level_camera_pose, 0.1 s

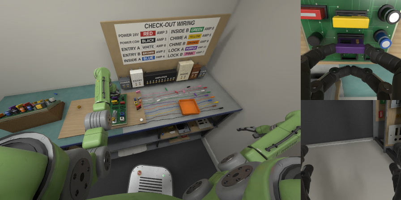R 564 590 164, 0 100 0, -12 0 99, 126, tips 18 -74 147, 18 74 147, -18 74 147, -18 -74 147. L -302 635 550, -2 99 17, -99 1 -15, 37, tips 19 25 146, 18 -28 146, -18 -5 140, -18 5 140. Base. Camera 716, 0 79 62, 100 0 0
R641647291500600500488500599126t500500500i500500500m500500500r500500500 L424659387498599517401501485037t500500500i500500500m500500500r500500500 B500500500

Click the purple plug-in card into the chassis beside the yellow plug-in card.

L424660387498599516401501485023t499491497i500515496m500506497r500493497
